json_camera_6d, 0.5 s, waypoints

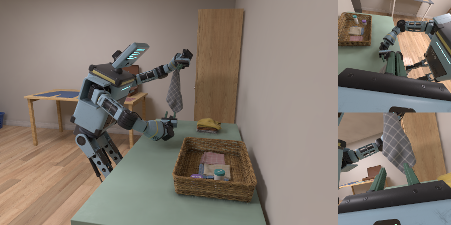R 11 6 1757, 11 -66 74, 99 5 -10, 46. L 64 -319 1812, -39 68 -63, -90 -12 43, 2. Base. Camera 622, 1 -97 -25
{"right": {"position": [0.011, 0.006, 1.757], "rotation": [-0.031, -0.751, -0.660, 0.994, 0.049, -0.103], "gripper": 0.046}, "left": {"position": [0.064, -0.319, 1.812], "rotation": [-0.215, -0.727, -0.652, -0.896, -0.119, 0.428], "gripper": 0.002}, "base": [0.000, 0.000, 0.000]}

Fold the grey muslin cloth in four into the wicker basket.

{"right": {"position": [0.011, 0.006, 1.757], "rotation": [-0.031, -0.751, -0.660, 0.994, 0.049, -0.103], "gripper": 0.046}, "left": {"position": [0.063, -0.320, 1.811], "rotation": [-0.147, -0.685, -0.713, -0.954, -0.092, 0.286], "gripper": 0.001}, "base": [0.000, 0.000, 0.000]}
